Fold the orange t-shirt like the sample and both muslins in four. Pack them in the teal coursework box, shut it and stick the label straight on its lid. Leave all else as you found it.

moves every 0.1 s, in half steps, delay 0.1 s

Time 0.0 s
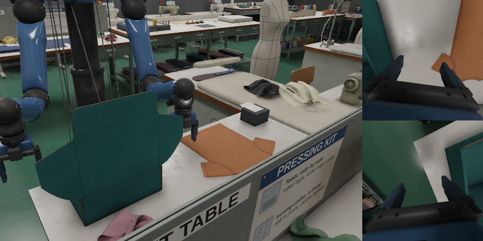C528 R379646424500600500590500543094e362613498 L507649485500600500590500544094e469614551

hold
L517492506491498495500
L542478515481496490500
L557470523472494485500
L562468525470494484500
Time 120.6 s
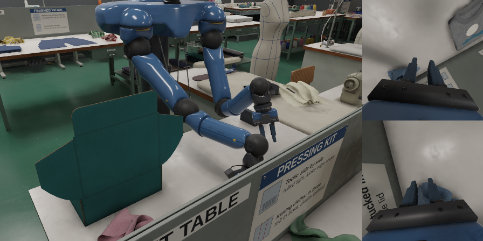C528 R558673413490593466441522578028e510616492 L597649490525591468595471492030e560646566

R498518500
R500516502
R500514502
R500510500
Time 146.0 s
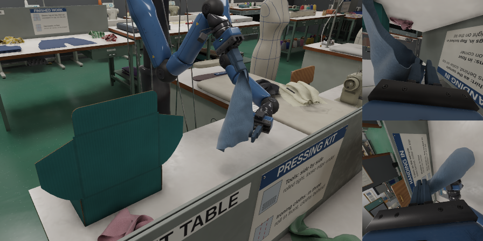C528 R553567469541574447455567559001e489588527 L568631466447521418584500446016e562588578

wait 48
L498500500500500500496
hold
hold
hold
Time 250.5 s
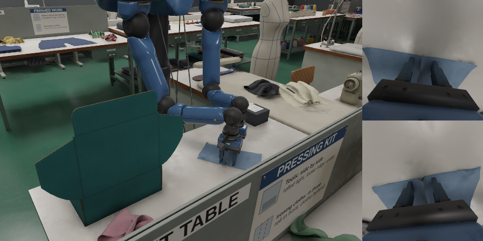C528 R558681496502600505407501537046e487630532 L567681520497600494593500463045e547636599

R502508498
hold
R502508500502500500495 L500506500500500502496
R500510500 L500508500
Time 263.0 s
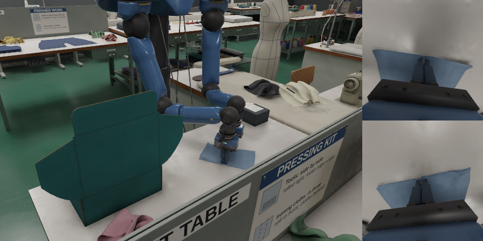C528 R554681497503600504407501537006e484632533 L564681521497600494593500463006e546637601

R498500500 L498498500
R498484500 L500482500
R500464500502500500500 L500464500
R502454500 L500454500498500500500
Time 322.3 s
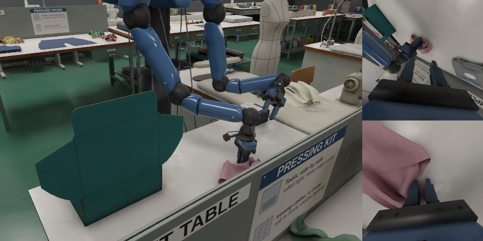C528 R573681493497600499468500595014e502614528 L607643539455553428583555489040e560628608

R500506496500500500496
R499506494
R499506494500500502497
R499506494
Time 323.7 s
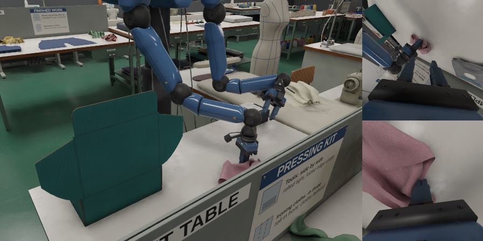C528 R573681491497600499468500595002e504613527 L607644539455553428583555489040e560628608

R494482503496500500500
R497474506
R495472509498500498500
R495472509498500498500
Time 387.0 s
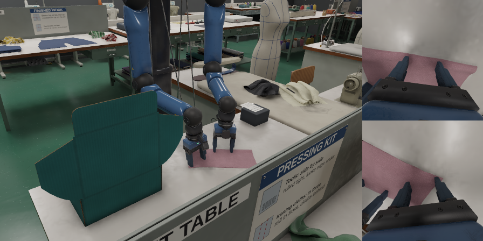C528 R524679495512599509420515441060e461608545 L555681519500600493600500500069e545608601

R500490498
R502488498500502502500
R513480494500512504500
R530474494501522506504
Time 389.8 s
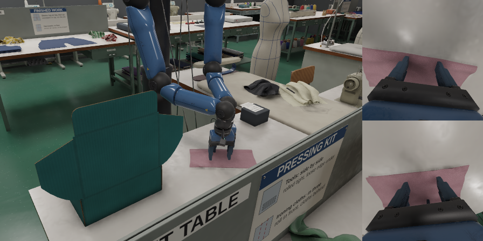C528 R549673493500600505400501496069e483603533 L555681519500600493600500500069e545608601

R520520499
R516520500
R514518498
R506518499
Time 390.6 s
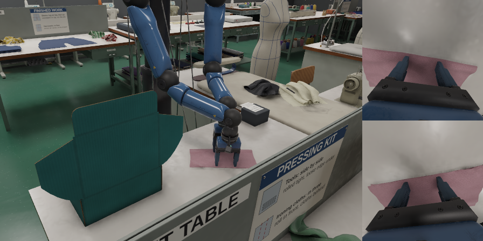C528 R555681492500600505400500500069e490600530 L555681519500600493600500500069e545608601

R498512500500500500496 L498508502500500500497
R496512500
R494512501502500500492 L496508500500500500493
R492512501 L494508501
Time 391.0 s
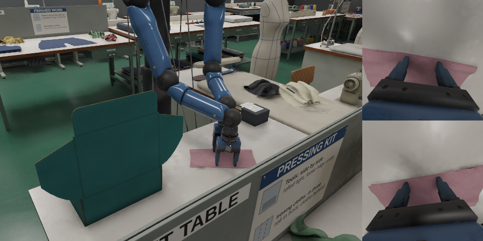C528 R555681492500600504400500500066e490600530 L555681519500600492600500500069e545608601

R490512501502500500496 L494508503502500500490
R490512501 L496508502
R490512501502500500496 L496508502500500500497
R490512501 L494508503
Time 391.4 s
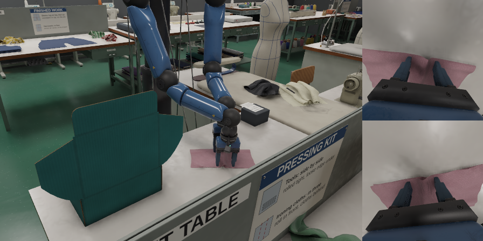C528 R554681492500600504400500500057e489600530 L554681519500600493600500500056e545608601

R490512501502500500496 L494508503500500500496
R488512501 L494508501
R490512501502500502497 L494508501502500500496
R488512501 L494508503
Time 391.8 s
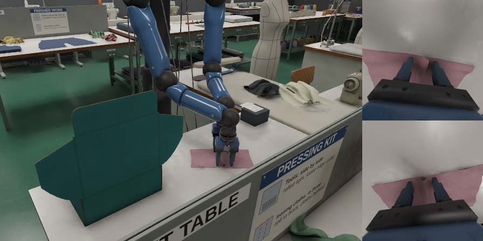C528 R553681492501600504400500500049e488601530 L553681519500600492600500500050e545608601

R490512501502500500496 L494508503500500502496
R488512501 L494508503
R490512501502500500496 L494508503502500500496
R488512501 L494508501
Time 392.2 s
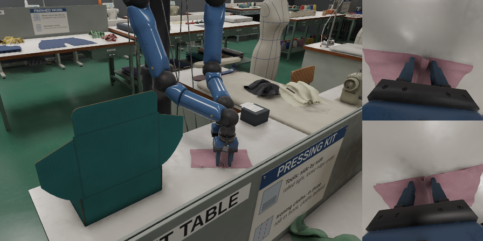C528 R552681492501600504400501500042e487601531 L552681519500600492600500500042e545608601

R490512503502500502496 L494508501500500500496
R490512503 L494508503
R490512503502500500496 L494508503500500502496
L494508503
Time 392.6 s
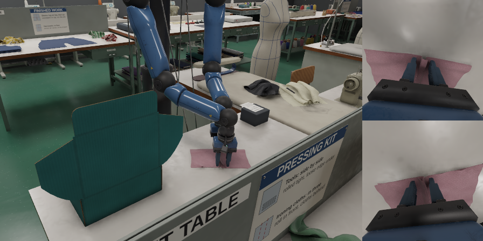C528 R551681492500600504400500500034e486601531 L551681519500600492600500500033e545608601

R490512501502500502496 L494508503502500500496
R488512501 L494508501
R490512501502500500496 L494508501500500500496
R488512503 L494508503
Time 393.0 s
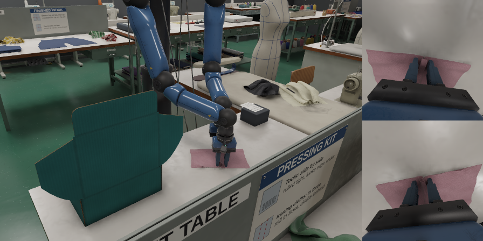C528 R550681492500600504400500500026e485602531 L550681519500600493600500500025e545608601

R490512503502500502496 L494508503500500502496
R488512501 L494508503
R490512501502500502496 L494508503502500500496
R488512501 L494508503
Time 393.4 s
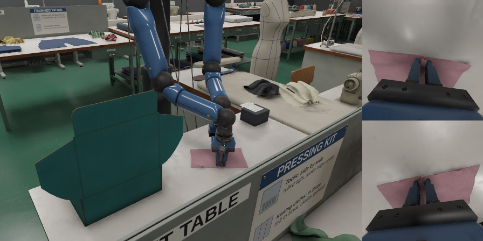C528 R549681492500600505400500500018e484602532 L549681519500600492600500500018e545608601

R490512501502500500496 L494508501500500500495
R488512501 L494508501
R490512501502500502497 L494508503500500502495
R488512503 L494508503
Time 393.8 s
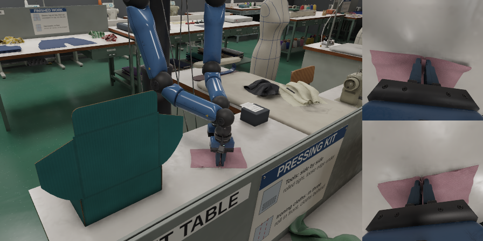C528 R548681492501600504400501500010e483603532 L548681519500600492600500500013e544608601

R490512503502500502495 L496508502502500500494
R490512501 L496508502
hold
L496508502
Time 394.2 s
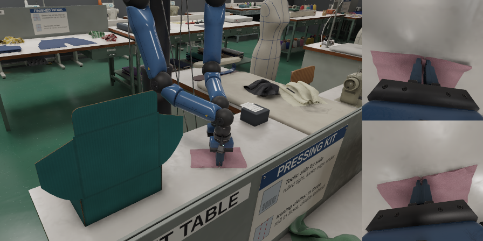C528 R548681492501600505400501500003e483603533 L548681519500600493600500500012e544608601

hold
hold
R490512501
L496508502
hold
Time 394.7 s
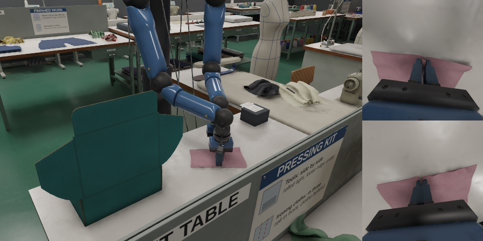C528 R547681492501600505400501500003e482603533 L547681519500600493600500500012e544608601

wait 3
R492508503 L498502502
R492494503e498484500 L498490502e500482502
R494474501e500464500 L500470502e500464502
R500458498e500456500 L500456500e500456500
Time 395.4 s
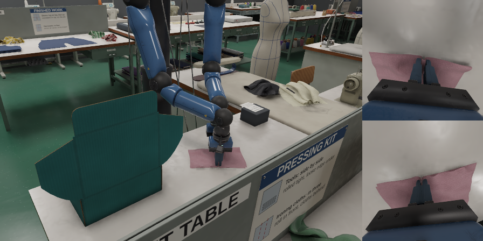C528 R546680493500600505400500500003e482602533 L547680519500600493600500500012e544607602

R500454502e498460500 L500454502e500458500
R498460502e500460502 L500460502e500460500
R500474500e502464500 L500474500e500466498
hold
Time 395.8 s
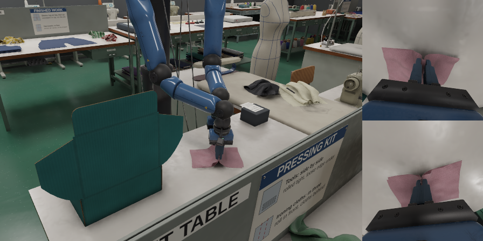C528 R546671493500600506400500500003e482593533 L547670519500600493600500500012e544597602

R500500500
hold
hold
hold
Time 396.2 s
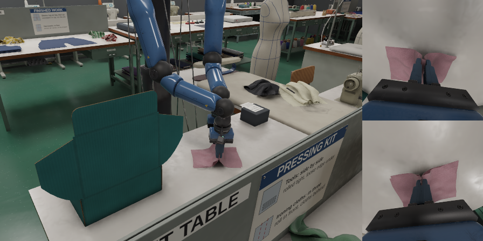C528 R546670493500600506400500500003e482591533 L547669519500600493600500500012e544595601

R500470500 L500470502
R500440500 L500442502
R500428500 L500430500
R498428500 L498428500
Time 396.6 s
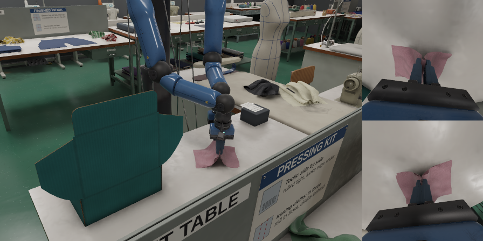C528 R546663493500600505400500500003e481591534 L547663519500600493600500500012e544596603

R498428500 L500426500
R500432500 L500432500
R500458500 L500458500
hold
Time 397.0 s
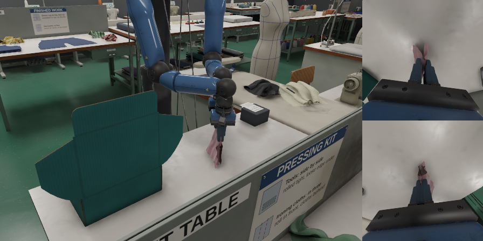C528 R546648493500600505400500500003e480592534 L547647519500600493600500500012e544596603

R500500500
hold
hold
hold
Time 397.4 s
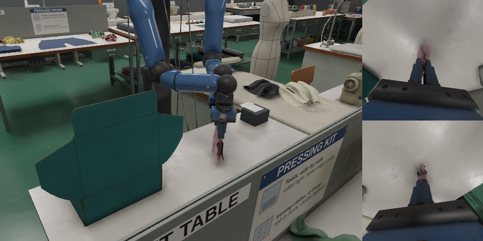C528 R546646493500600506400500500003e480592534 L547646519500600493600500500012e544596603

hold
hold
hold
hold
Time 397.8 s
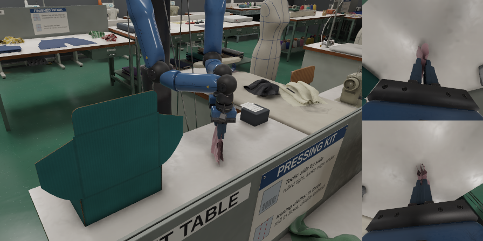C528 R546646493500600506400500500003e480592534 L547646519500600493600500500012e544596603

hold
hold
hold
hold
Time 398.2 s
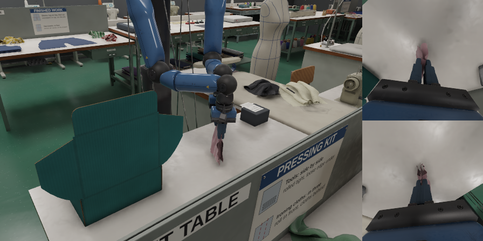C528 R546646493500600506400500500003e480592534 L547646519500600493600500500012e544596603

hold
hold
hold
hold
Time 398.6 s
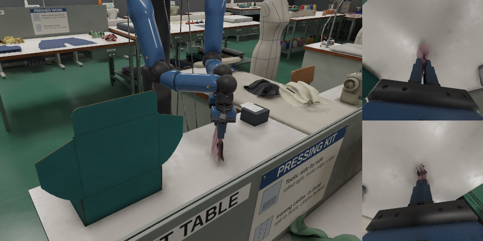C528 R546646493500600506400500500003e480592534 L547646519500600493600500500012e544596603

hold
hold
hold
hold
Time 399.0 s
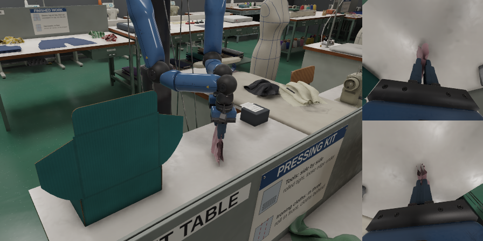C528 R546646493500600506400500500003e480592534 L547646519500600493600500500012e544596603

hold
hold
hold
R490490499498508498500 L496490497498508498500
R479480497498516496500 L493480495498514496500
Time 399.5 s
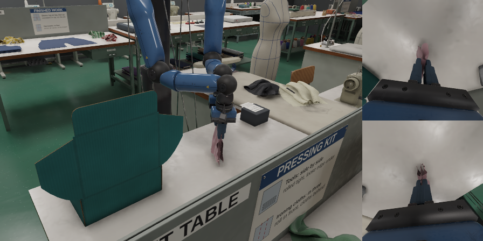C528 R546646493500600506400500500003e480592534 L547646519500600493600500500012e544596603

R471474496497520494500 L489476493497520494500
R467472496497522494500 L489472491497522494500
R463470495497526492500 L487468492495526495500
R461466495497530492500 L487466490495528493500
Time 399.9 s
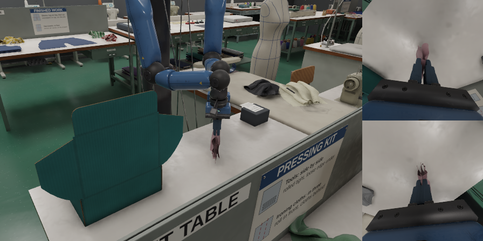C528 R541641492505600503401504514003e474594537 L545641518503600491599496486012e544595602

R459464495497534492500 L484464488495530491500
R459464495495532491500 L484462486495530491500
R465468496497526492500 L486470488497526494500
R471476498497520494500 L489476491498520496500
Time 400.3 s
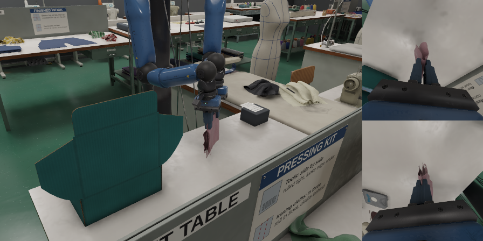C528 R532633490512599498408512537003e466595542 L542633515506599486593489465012e543595600

R478480499498518496500 L493480491498518496500
R478478499498520496500 L493478489497518494500
R469472498497526494500 L488472487495524493500
R462466499497530492500 L482466486495530493500
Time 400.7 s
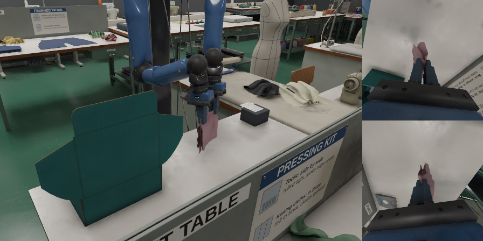C528 R526628490515599494415516550003e462596545 L540628513507598483586485451011e542595598

R458462501497532490500 L482462484495530493500
R460464501497530490500 L482464482495528493500
R466468500495528493500 L484468484495526493495
R472472500495526495500 L486472484497524492500
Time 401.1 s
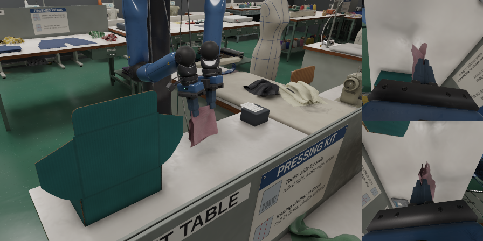C528 R517620490520597488430523568003e456596551 L536620509509597477572478434004e541594595

R476476499498522496500 L488476485497520494500
R480480501500518496500 L491480489498516496500
R488488501 L493488495498510498500
hold
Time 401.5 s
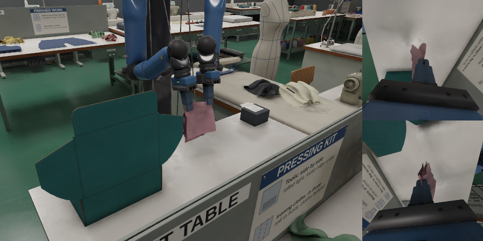C528 R512615490521596482444527578003e453596554 L533615506509596473560474424003e540594592

R500500500500502500500
hold
hold
hold
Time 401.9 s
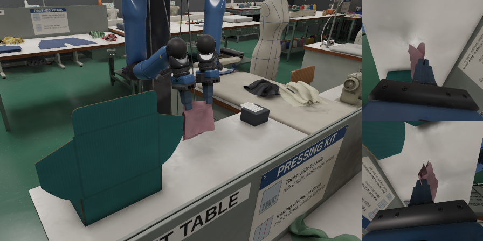C528 R511614490521596482445527579003e453596554 L533614506509596473558473424003e540594592

hold
B500497500
B500491500
B499484501
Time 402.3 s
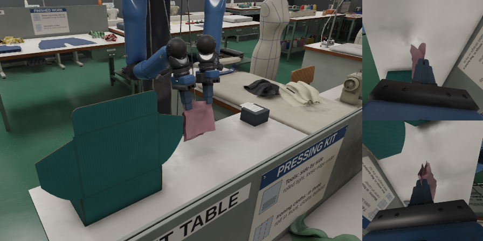C528 R511614490521596482445527579003e453596554 L532614506509596473559473424003e540594592

B499477501
B498470500
B498465500
B498461501
